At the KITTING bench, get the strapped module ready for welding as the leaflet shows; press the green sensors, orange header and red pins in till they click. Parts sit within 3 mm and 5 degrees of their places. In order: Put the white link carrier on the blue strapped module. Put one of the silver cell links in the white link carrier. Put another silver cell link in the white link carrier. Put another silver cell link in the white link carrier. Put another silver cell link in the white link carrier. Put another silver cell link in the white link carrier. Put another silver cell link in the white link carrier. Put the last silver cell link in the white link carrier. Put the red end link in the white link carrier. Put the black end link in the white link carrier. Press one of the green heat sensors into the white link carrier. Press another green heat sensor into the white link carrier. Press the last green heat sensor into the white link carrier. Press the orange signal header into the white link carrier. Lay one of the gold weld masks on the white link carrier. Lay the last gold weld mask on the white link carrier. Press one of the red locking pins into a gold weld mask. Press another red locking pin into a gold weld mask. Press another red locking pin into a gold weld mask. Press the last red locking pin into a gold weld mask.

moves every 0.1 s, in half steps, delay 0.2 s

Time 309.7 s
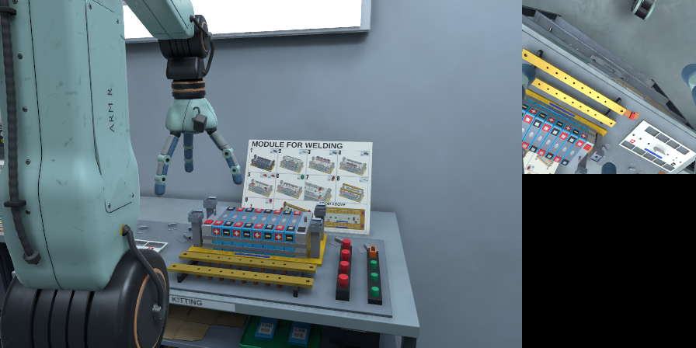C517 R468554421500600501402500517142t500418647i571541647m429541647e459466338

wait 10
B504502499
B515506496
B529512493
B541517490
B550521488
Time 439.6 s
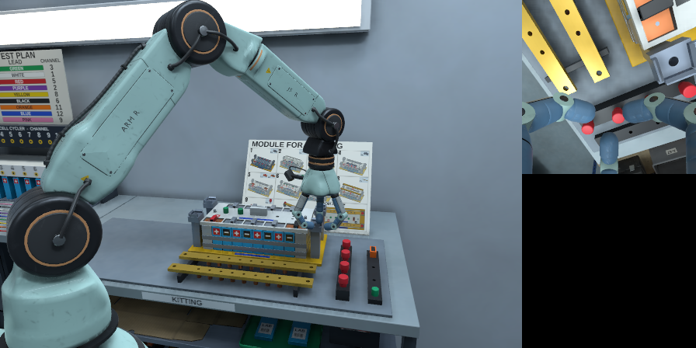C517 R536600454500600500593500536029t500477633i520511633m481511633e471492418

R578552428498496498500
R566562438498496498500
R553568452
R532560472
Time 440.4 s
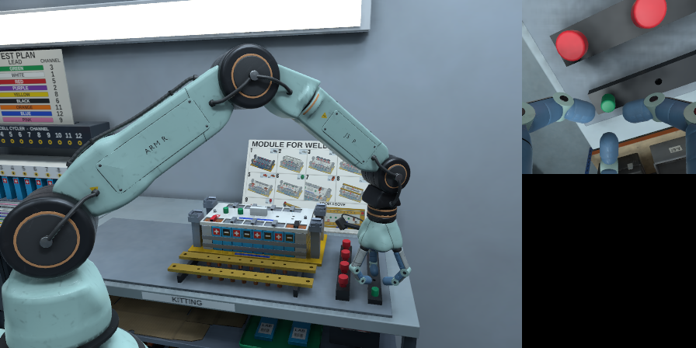C517 R562621430499600500592501540029t500477633i520511633m481511633e492509411

hold
R500512500
R500524500
R500530500
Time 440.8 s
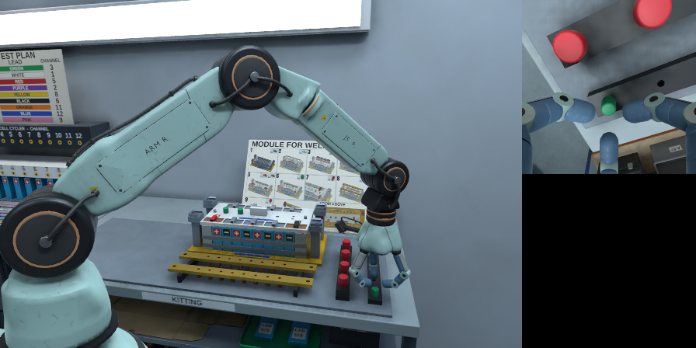C517 R562622430500600500592500540029t500477633i520511633m481511633e492510411

R500528500
R500518500
hold
hold
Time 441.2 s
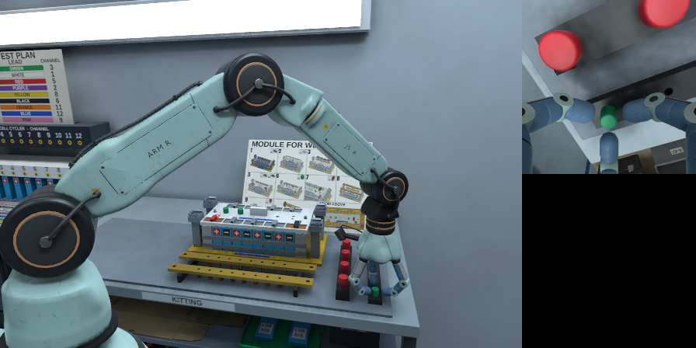C517 R562628430500600499592500540029t500477633i520511633m481511633e494513412

Rt500506500i495498500m505497500
hold
Ri495497500
Rt500504500i495497500m505497500
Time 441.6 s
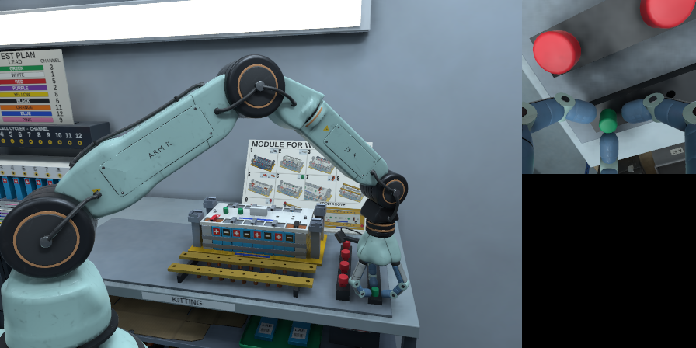C517 R562628430500600499592500540024t500480633i518510633m483510633e494513412

Rt500503500i495497500m505497500
Rt500504500i495497500m505497500
Rt500499499i498498499m501499499
Rt500505496i492495494m508495494
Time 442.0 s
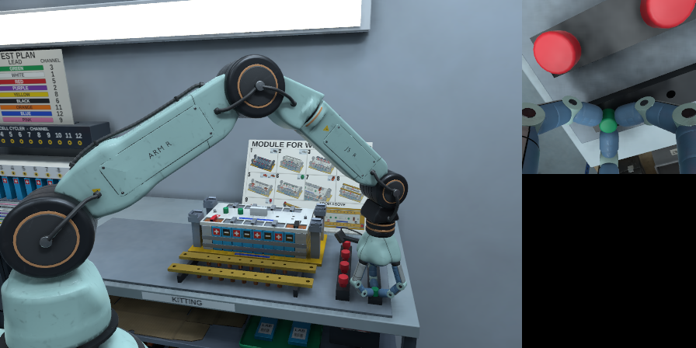C517 R562628430500600499592500540013t500485633i512507633m488507634e494513412

Rt500511492i485491487m515491487
Rt500512492i485491487m516491487
Rt500510494i486492489m514492489
hold
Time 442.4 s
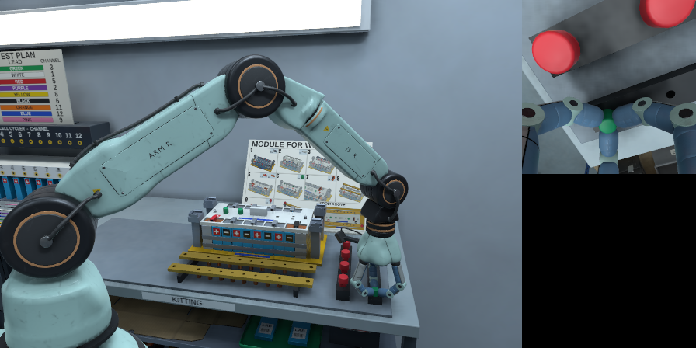C517 R562628430500600499592500540010t500486632i511506632m489506632e494513412

hold
R500484500
R497464505
R481440523
R464424544
